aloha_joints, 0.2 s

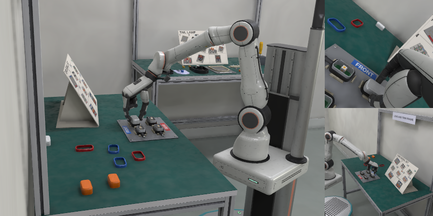R joints 74 7 113 29 49 -90, 318 -477 846, -1 0 -100, 91 -41 0, 18, tips 22 40 177, 21 93 179, 10 64 89, -14 61 80, -31 60 73. Torso joints 341. Base. Camera 1451 838 1459, -67 -67 -31, -72 70 4
[1.285, 0.123, 1.967, 0.509, 0.860, -1.567, 0.13, 0.022, 0.040, 0.177, 0.021, 0.093, 0.179, 0.010, 0.064, 0.089, -0.014, 0.061, 0.080, -0.031, 0.060, 0.073, 0.341, 0.000, 0.000, 0.000]

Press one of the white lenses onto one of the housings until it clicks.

[1.284, 0.123, 1.967, 0.509, 0.859, -1.567, 0.19, 0.022, 0.032, 0.176, 0.021, 0.101, 0.178, 0.010, 0.063, 0.095, -0.014, 0.060, 0.082, -0.030, 0.057, 0.076, 0.341, 0.000, 0.000, 0.000]
